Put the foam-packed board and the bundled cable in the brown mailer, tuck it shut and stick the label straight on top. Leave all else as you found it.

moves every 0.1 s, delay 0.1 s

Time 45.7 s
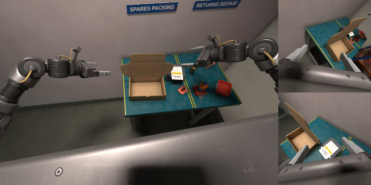C560 R572625379442564551556486581110e642595292 L455633366559563551574483435110e378603283

hold
R501499503501501500500
R503497515503505501500
R509493534506512503500
R518490554508520504500e483517510
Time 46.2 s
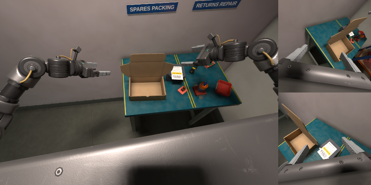C560 R573625383444562556560484578110e642595292 L455633366559563551574483435110e378603283

R531489569509529505500e476523513
R545494576508537506500e469528516
R558504572504543507500e463530518
R566519559498547508500e457530519
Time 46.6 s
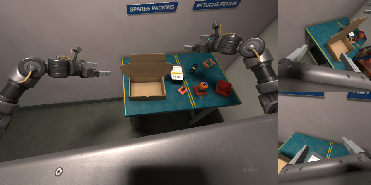C560 R587621411469551581588483544110e633603298 L455633366559563551574483435110e378603283

R567539540491549508500e452528519
R557558517483548509500e450525518
R541571495477544510500e449521518
R521574477474538511500e452517515
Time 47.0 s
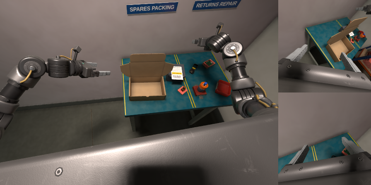C560 R612639424516563576598497482110e614614306 L455633366559563551574483435110e378603283

R502569467474531511500e457512513
R491558465476524510500e464508511
R486542471481516507500e474504508
R489525480488509505500e484502505
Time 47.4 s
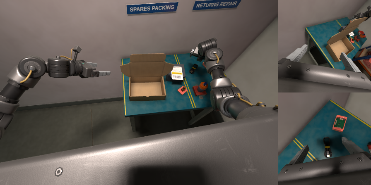C560 R613665412528587541584498446110e597620311 L455633366559563551574483435110e378603283

R494511490494504502500e493501502
hold
hold
hold
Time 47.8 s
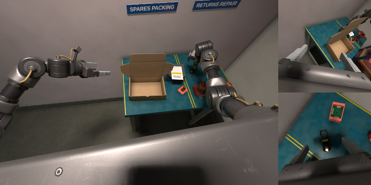C560 R610669408527591532581496442110e593620313 L455633366559563551574483435110e378603283

hold
R503513503500501500460
R505526506500503500460
R505531507500503500460
R504528507500503500463
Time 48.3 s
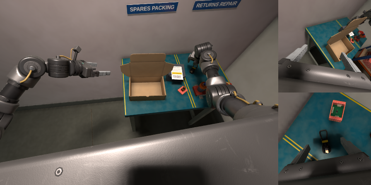C560 R611674410528591531580496440095e593619315 L455633366559563551574483435110e378603283

R504523505
R503518503
R502511501
hold
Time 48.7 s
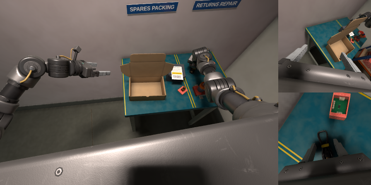C560 R613685411529591530578496438058e591614320 L455633366559563551574483435110e378603283

hold
R500500500501500500467
hold
R500500500500500500500
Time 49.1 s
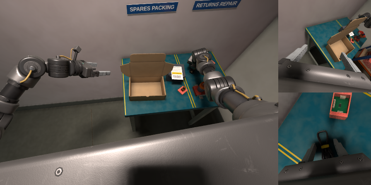C560 R613686412529591531579496438058e590614320 L455633366559563551574483435110e378603283

R500500500
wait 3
R500500500500500500494
R500499500
hold
R500495500
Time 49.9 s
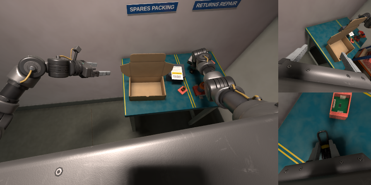C560 R613686412529591531579496438029e590614321 L455633366559563551574483435110e378603283

R500484499
R500470499
R500457498
R499453497e504506492
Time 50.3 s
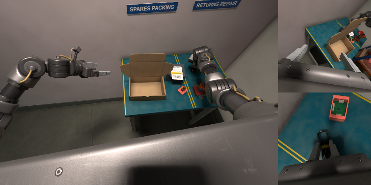C560 R613680412529591531579496438029e592616318 L455633366559563551574483435110e378603283

R500467497
hold
R500499500
hold
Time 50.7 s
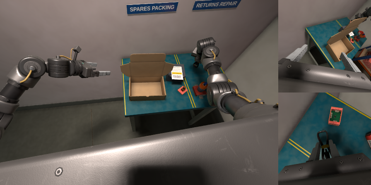C560 R613667411529591531579496438029e593617316 L455633366559563551574483435110e378603283

hold
R493495480500497500500
R485491460500494500500
R480490449500492500500
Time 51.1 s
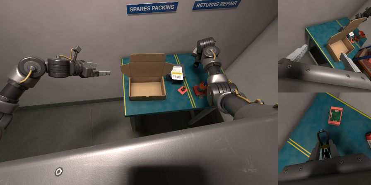C560 R612666408528591531579496439029e593619313 L455633366559563551574483435110e378603283

R478489449500492500500
R474490452500492500500
R468492455499492500500
R463493459499491500500
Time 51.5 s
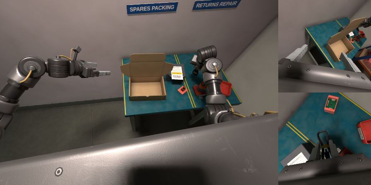C560 R603662389525590535586497448029e590633295 L455633366559563551574483435110e378603283

R460494463499491500500
R456496467499491500500e487512473
R452497471500491500500e490509477
R449498476500491500500e491506484
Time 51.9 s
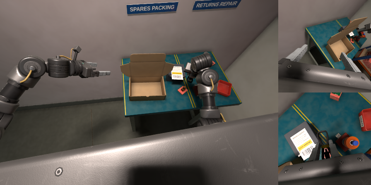C560 R587659373520591537591496460029e584640282 L455633366559563551574483435110e378603283

R447499481500492500500e490504490
R445501485499492501500e491502497
R443502489499492501500e490501503
R443502493500492501500
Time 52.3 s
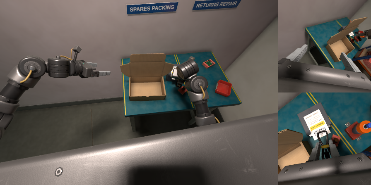C560 R566659365516590539595496470029e581642277 L455633366559563551574483435110e378603283

R443503496500493500500
R443504498500493501500
R443504501500493501500
R443504503500493501500
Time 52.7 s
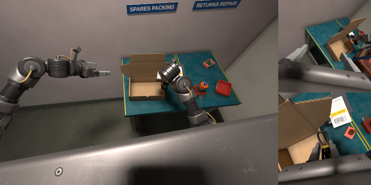C560 R543660363512591541598496480029e577641283 L455633366559563551574483435110e378603283

R445505505500494500500
R452510505500495500500
R461516505500495501500
R474526504
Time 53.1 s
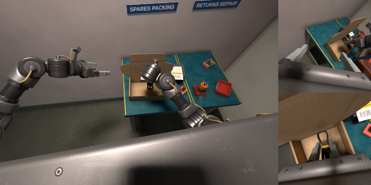C560 R521663365509590542599495488029e569637292 L455633366559563551574483435110e378603283

R487534502
R497538500
R500537499
R501530500
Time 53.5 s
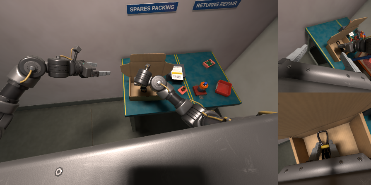C560 R514675366507591542600496491029e570635296 L455633366559563551574483435110e378603283

R500521500500500500517
R501512500
R500506499
hold
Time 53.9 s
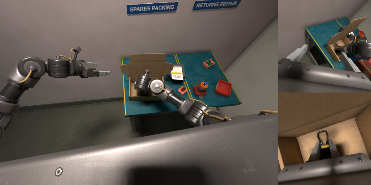C560 R514685366507590542600496491033e572634298 L455633366559563551574483435110e378603283

hold
hold
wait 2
R501481500
R501462500
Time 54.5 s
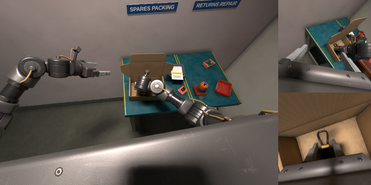C560 R514685366507590542600496491046e572634298 L455633366559563551574483435110e378603283

R501453500
R505455500500500500535
R517464501500502500500
R530473502500505499500e504504491
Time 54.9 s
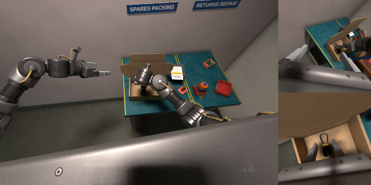C560 R515669366507591542600497491046e568636295 L455633366559563551574483435110e378603283

R544482503500507499500e515504490
R553487503500508500500
R557491503500509500500
R557491503501509499500
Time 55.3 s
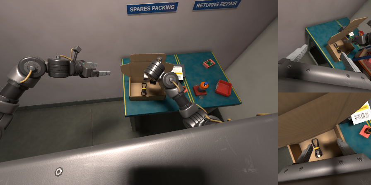C560 R531660367510591541598497483081e571638289 L455633366559563551574483435110e378603283

R556492503501509499500
R556492503501509500500
R557493503500510500500
R558494504500510499500
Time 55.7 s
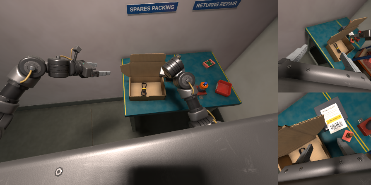C560 R554657368515590540596497471081e577640284 L455633366559563551574483435110e378603283

R558495504501510499500
R556495504501510499500
R557496504501511500500
R557497505500511500500
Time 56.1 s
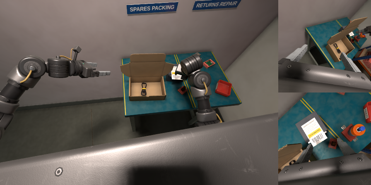C560 R577654369521590538590497457081e582640281 L455633366559563551574483435110e378603283

R557499505500511499500
R557499505501511499500
R557501505501512499500
R557502505501512500500
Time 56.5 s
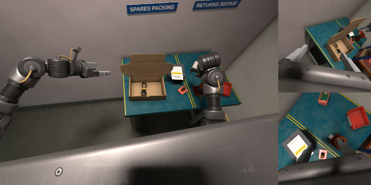C560 R601654371527590535583497444081e588639282 L455633366559563551574483435110e378603283

R556503506501512500500
R556504506501513500500
R556506507501513499500
R556509507501513499500
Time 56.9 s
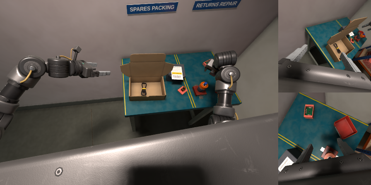C560 R624655373532590531572498430081e596635285 L455633366559563551574483435110e378603283

R555511507501514500500
R554513508501515500500
R553516509501515500500
R552518509501516500500e521479518
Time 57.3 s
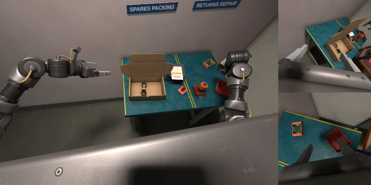C560 R647660376538589524556499417081e606629290 L455633366559563551574483435110e378603283

R550521510501516500500e517477523
R546521510501514499500e514475526
R529514506500509499500
R511506502
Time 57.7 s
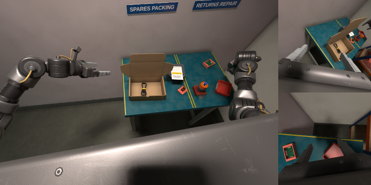C560 R667668380542589517537500407081e614620299 L455633366559563551574483435110e378603283

hold
hold
hold
hold
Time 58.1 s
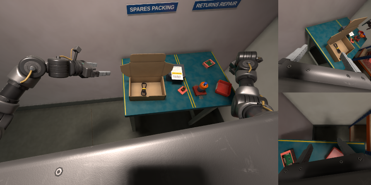C560 R670669380543589515534500406081e615618301 L455633366559563551574483435110e378603283

hold
hold
R499500500
hold
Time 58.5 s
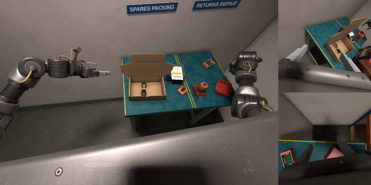C560 R670670380543589515534500406081e615618301 L455633366559563551574483435110e378603283

hold
hold
B504500505
B515500519
R499500502 B529501537
